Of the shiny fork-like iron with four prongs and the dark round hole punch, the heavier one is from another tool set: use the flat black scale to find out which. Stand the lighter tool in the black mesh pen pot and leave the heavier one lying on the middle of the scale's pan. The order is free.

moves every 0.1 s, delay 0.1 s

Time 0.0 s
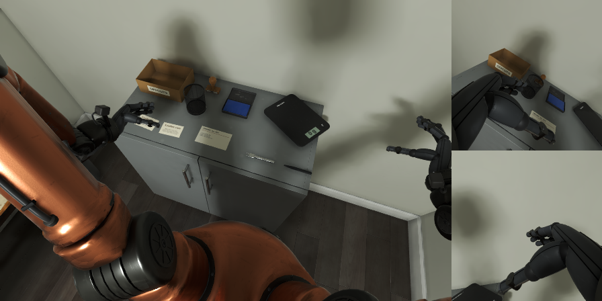C559 R612617333455537581570459558081t513490603i518589604m503590605r489590602e603544255 L451628357590536527536477410081t513510603i518411604m503411605r489410602e430537301

hold
Rm500499500
Ri498500500m500484499r500491501
Ri496500500m500463488r500464495
Ri496500500m501452468r502446473
Ri497500500m502463463r502455456
Rm502483472r502478459
Rr501496477
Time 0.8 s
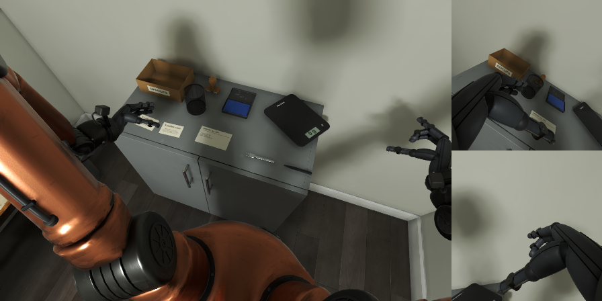C559 R612617333455537581570459558062t513490603i514589604m505539573r491534570e603544255 L451628357590536527536477410081t513510603i518411604m503411605r489410602e430537301

Rm500498494
Rt500501500i500499500m500499496r500500497
R497502500498499499500t500508501i499491500
R493507501496498498500t500512496i500488495
R487512502493496497500t500515490i500485488
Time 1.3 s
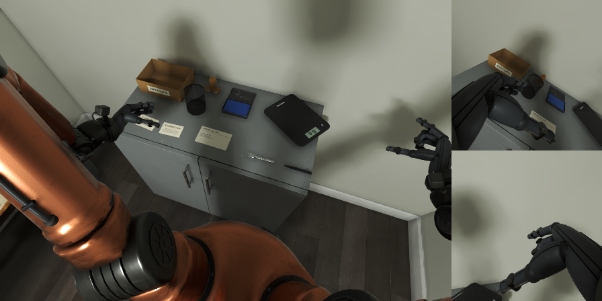C559 R611618333454538580570460559057t513492604i513586604m505536563r492533556e603544255 L451628357590536527536477410081t513510603i518411604m503411605r489410602e430537301

R483516503491495496500t500513487i500488488
R480518504489494495500t500510490i500490492
R477521505487493495500t501511494i501490497
R476523505486492494500t501510498i501492499
R476523504486492494500t500505499i500497499m500500499
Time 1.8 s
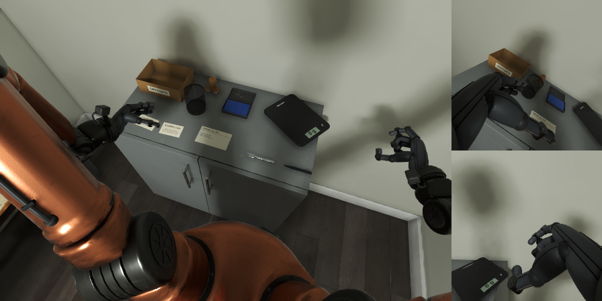C559 R600629335450558565559468574024t513513591i513564592m505536563r491533555e600543259 L451628357590536527536477410081t513510603i518411604m503411605r489410602e430537301

R476522504486493494500t500508498i501493497m500500498r500501498
R476522505487493494500t500501500i500499500m500501500r500501500
R475523505487493494500r500500501
R475523505486493494500t500498500i500499500r500500501
R476523505486492494500t500505499i501493498m500500498r500500498
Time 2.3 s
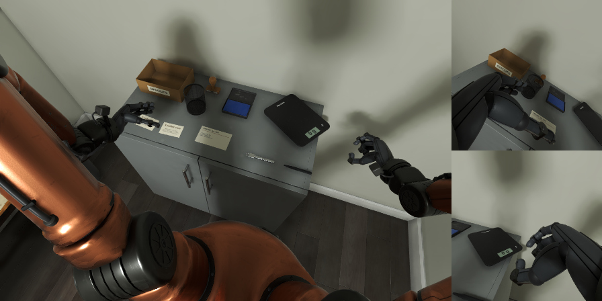C559 R587643336451577541545483588017t514519590i514559591m505537563r491534555e596544267 L451628357590536527536477410081t513510603i518411604m503411605r489410602e430537301

R476522505487492494500t500501500i500501500m500499500r501500500
R478520505488494495500r500500501
R482517504490495496500t500498501i499504502m500500501
R488511502493496497500
Rt500499500
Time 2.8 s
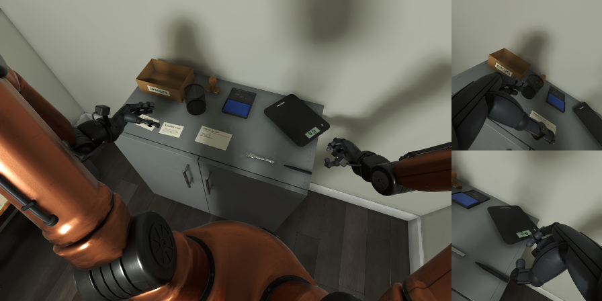C559 R575654338455588517533499594016t514520591i514560592m505536562r492534556e591546276 L452628357590536527536477410081t513510603i518411604m503411605r489410602e430537301

hold
hold
R500501501
R498506501
R496512502
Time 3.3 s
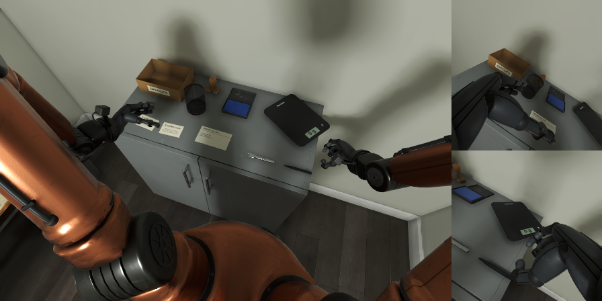C559 R575654338455588515532500595016t514519590i514559592m505537562r491534556e591546277 L451628357590536527536477410081t513510603i518411604m503411605r489410602e430537301

R494517503500500499500
R493522503
R492523503
R492523503500500499500
R493524503e492519522
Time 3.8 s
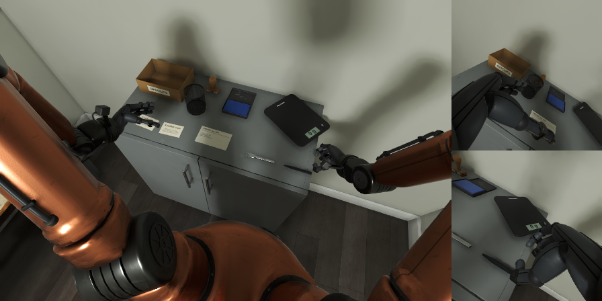C559 R571666340456589515532500595016t514519590i514559592m505537562r491534556e589555288 L451628357590536527536477410081t513510603i518411604m503411605r489410602e430537301

R493524504
R492524504
R492523503500500499500
R494517502
R497510502
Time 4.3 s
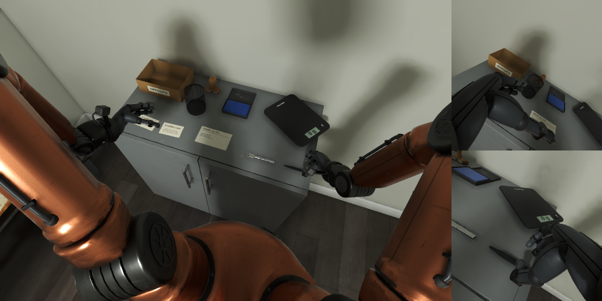C559 R567679342457589514532500595016t514519590i514559592m505537562r491534556e586566297 L451629357590536527536477410081t513510603i518411604m503411605r489410602e430537301

R498505500
hold
hold
hold
R500501500
R500503500
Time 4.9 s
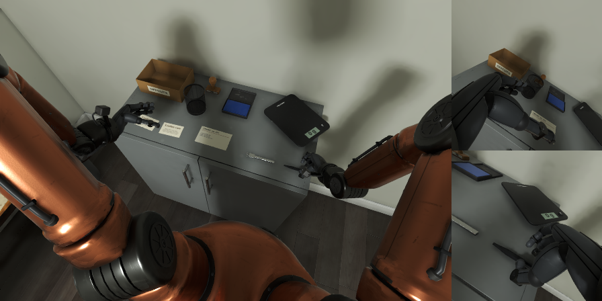C559 R566681342457589515532500595016t514519590i514559592m505537562r491534556e586567298 L451628357590536527536477410081t513510603i518411604m503411605r489410602e430537301

R500504500
R500505500500501500500
R500505500
R500505500
R500505500
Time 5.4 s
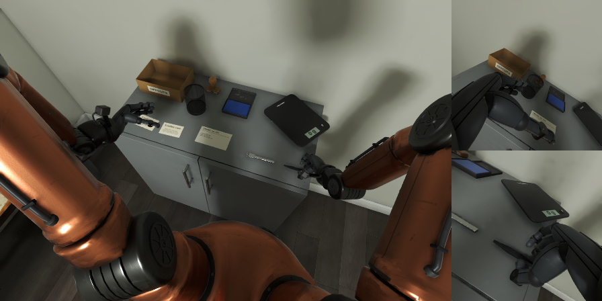C559 R566684342457589515533500594016t514519590i514559592m505537562r491534556e586570299 L451628357590536527536477410081t513510603i518411604m503411605r489410602e430537301

R500505500
R500505500500501500500
R500505499
R500505499
R500505500
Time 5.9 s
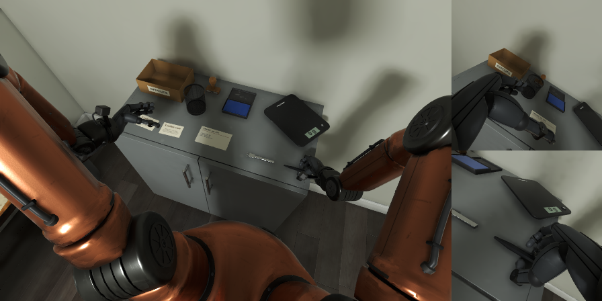C559 R566686342457589515534500594016t514519590i514559592m505537562r491534556e586572300 L451628357590536527536477410081t513510603i518411604m503411605r489410602e430537301

R500499499i500501500
R500499499
hold
hold
hold
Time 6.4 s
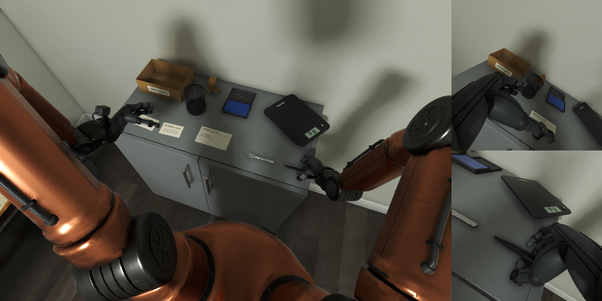C559 R566686342457589515534500594017t514519590i514560592m505537562r491534556e586572300 L451628357590536527536477410081t513510603i518411604m503411605r489410602e430537301

hold
hold
R500501499499499497500t501505500i501495500
R500502498498498494500
Ri500495500
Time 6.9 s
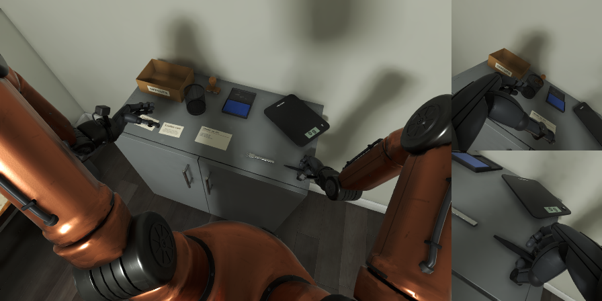C559 R566686342460591514533500594014t514521590i514558591m505537562r491534556e585572301 L451628357590536527536477410081t513510603i518411604m503411605r489410602e430537302

Ri500495500
Ri500495500
Rt499498500
Rt499496500i501495500
Ri501495500
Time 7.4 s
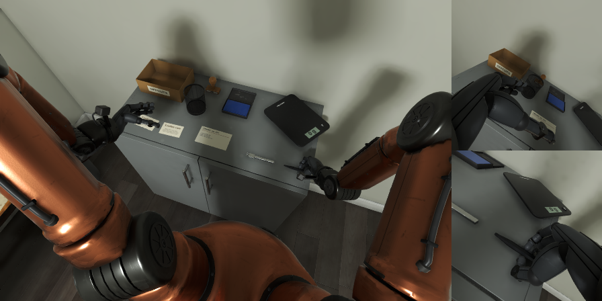C559 R566687342462592513532500595008t515523590i515551591m505537562r491534556e583571301 L451628357590536527536477410081t513510603i518411604m503411605r489410602e430537302

hold
Ri500495500
Ri500496500
Ri500496500
Rt500504499i501497498m500500499r500500499
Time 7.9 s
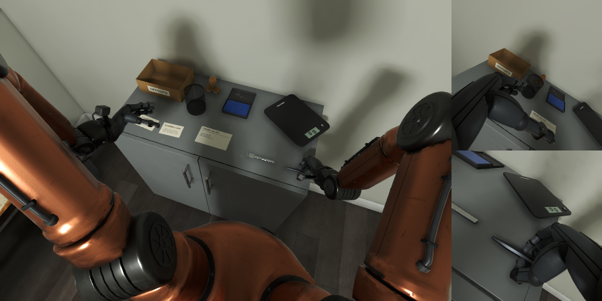C559 R566687342462592513532500595007t515521590i516544591m505537562r491534556e583571301 L451628357590536527536477410081t513510603i518411604m503411605r489410602e430537301

Rt500509498i501494496m500500497r500500497
Rt501512496i502491494
R500501500m500500497
Rt500508497m500500497r500500498
Rt500509497i502490494r500500498
